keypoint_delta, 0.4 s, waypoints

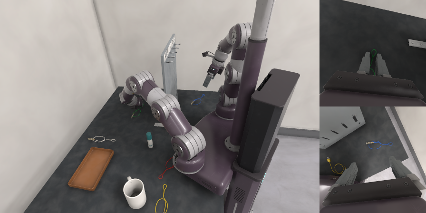R 239 601 1011, -28 95 16, 53 1 85, 94. L -201 757 1040, 18 72 67, 97 0 -26, 20. Base. Camera 789, -5 60 80, 100 9 0

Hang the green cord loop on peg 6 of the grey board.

R500500500500500500500500500 L500517502502499499502499499
